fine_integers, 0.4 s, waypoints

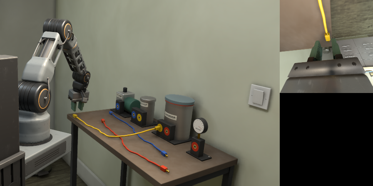R 519 96 60, 10 18 -98, -87 50 0, 30. Base. Camera -789 -758 530, 91 35 -23, 37 -93 8
51927,9613,5982,-14867,25633,1549,3000,0,0,0

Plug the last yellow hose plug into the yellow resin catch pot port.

51773,9698,4909,-14594,25749,1546,3000,98,-1,6
